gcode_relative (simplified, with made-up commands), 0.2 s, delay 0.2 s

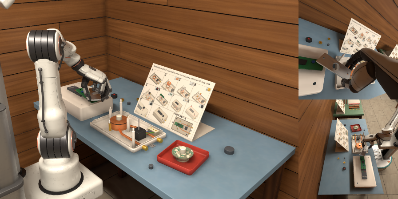R 433 281 154, 1 6 -100, 87 -49 -2, 43, tips 21 34 176, 34 99 178, 9 99 178, -15 60 80, -31 60 72. Base. Camera -384 -929 787, 64 65 -41, 72 -70 2

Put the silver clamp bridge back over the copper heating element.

G91 G1 X1.1 Y-20.3 Z0.0 A-0.4 B0.3 C-11.5 S28.7
